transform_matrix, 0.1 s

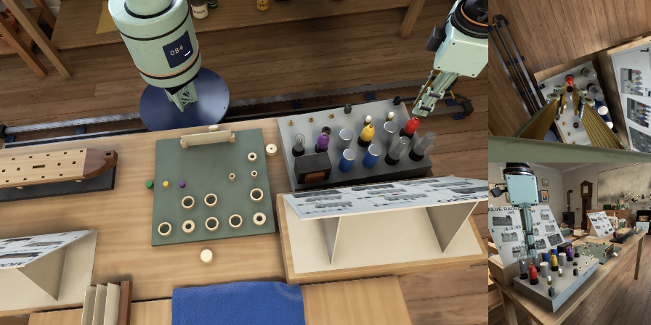R 1007 180 199, 0 -1 -100, 43 -90 1, 14. Base. Camera 1109 -458 880, -39 27 -88, 68 73 -8
matrix: 0.904 0.427 -0.003 1.007 0.427 -0.904 -0.012 0.180 -0.008 0.010 -1.000 0.199; gripper: 0.014
base: 0.000 0.000 0.000

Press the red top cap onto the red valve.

matrix: 0.901 0.433 0.000 1.008 0.433 -0.901 -0.001 0.185 -0.001 0.000 -1.000 0.183; gripper: 0.000
